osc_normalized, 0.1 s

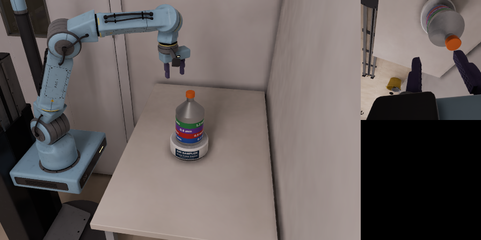R 519 86 355, 0 -1 -100, 77 64 0, 48. Base. Camera 736 -932 890, -14 81 -58, 99 17 0

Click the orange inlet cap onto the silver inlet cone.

done
